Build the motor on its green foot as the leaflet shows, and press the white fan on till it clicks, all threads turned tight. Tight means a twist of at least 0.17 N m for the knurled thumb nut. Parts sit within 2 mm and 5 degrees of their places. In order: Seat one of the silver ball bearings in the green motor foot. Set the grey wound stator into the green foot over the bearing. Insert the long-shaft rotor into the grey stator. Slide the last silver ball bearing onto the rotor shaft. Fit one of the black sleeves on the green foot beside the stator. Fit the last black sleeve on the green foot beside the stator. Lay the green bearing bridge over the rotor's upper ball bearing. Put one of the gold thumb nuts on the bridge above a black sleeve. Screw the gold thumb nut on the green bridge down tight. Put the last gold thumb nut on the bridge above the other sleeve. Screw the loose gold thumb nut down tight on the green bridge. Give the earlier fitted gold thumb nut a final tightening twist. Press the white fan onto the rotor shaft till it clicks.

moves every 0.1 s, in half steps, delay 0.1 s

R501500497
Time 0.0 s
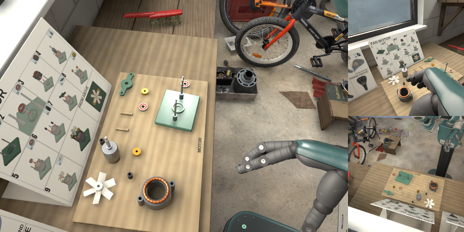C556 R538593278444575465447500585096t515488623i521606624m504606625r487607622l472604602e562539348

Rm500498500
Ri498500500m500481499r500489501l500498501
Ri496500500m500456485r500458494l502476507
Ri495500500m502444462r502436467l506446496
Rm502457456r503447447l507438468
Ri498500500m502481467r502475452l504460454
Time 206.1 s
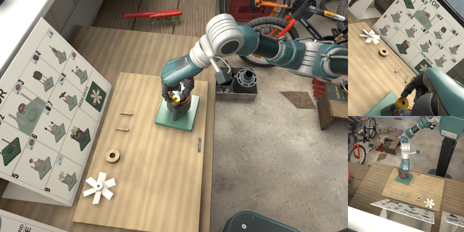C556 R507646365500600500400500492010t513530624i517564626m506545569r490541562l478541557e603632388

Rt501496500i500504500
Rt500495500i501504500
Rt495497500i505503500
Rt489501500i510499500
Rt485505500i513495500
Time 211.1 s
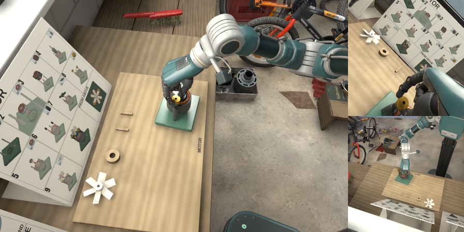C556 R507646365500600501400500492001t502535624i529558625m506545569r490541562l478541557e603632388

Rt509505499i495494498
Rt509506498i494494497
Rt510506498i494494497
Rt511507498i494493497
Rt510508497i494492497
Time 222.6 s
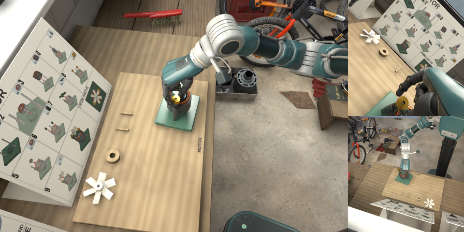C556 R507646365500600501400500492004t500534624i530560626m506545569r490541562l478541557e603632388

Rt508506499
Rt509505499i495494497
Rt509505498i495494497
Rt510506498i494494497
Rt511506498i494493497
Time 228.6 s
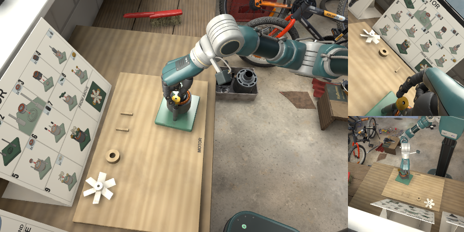C556 R507646365500600501400500492001t502535624i528558626m506545569r490541562l478541557e603632387

Rt509505499i495494498
Rt510506498i495494497
Rt510507498i493494497
Rt511507498i494493497
Rt510508497i494492497
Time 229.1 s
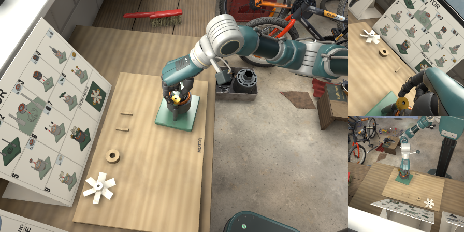C556 R507647365500600500400500492007t507531624i524562626m506545569r490541562l478541557e603632387

Rt509509497i496491497
hold
Rt502498500i497502500
Rt501495500i499505500
Rt499495500i500504500
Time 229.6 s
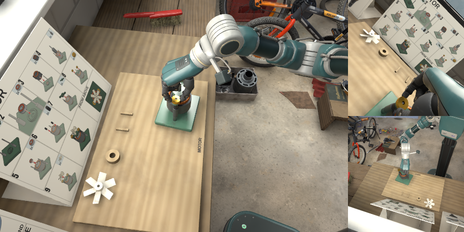C556 R507647365500600501400500492010t515529624i516565626m506545569r490541562l478541557e603632387

Rt494497500i506502500
Rt488502500i511498500
Rt485506500i514494500
Rt489508500i510492500
Rt497509499i504492499
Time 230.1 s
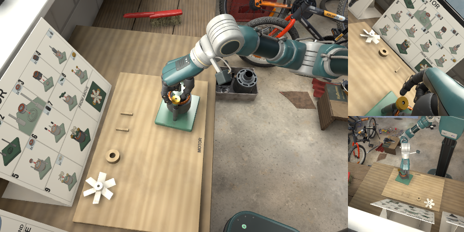C556 R507646365500600501400500492014t504527625i526566626m506545569r490541562l478541557e603632388

Rt505510499i497490498
R501500497t508511499i494490497
Rt509506500i495493498
Ri495494498
Rt509505499i495494498
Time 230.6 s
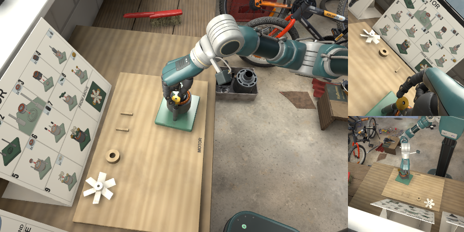C556 R507647365500600500400500492002t502535624i528558625m506545569r490541562l478541557e603632387

Rt510505498i495494497
Rt510506498i494494497
Rt511507497i494493497
Rt510508497i494492497
Rt509509497i495491497
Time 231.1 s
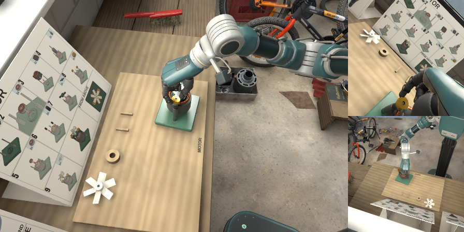C556 R507647365500600500400500492008t508531624i522563626m506545569r490541562l478541557e603632387

Rt507510497
Rt503499500i497501500
Rt502496500i499504500
Rt500495500i499504500
Rt496496500i503503500
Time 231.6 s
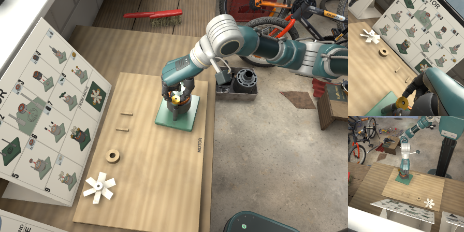C556 R507647365500600501400500492012t515528624i515566626m506545569r490541562l478541557e603632387

Rt490500500i509500500
Rt486505500i514495500
Rt487507500i513493500
Rt493508500i506492500
Rt502509500i499491499
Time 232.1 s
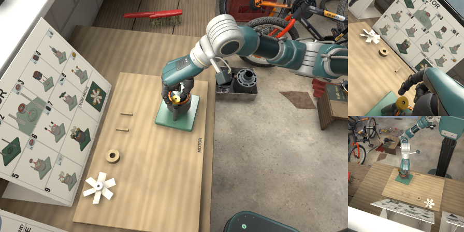C556 R507647365500600501400500492011t502529624i529565626m506545569r490541562l478541557e603632387

Rt507511499i494489497
Rt510507500
Rt508506499
Rt509505499i496494498
Rt509506498i495494497
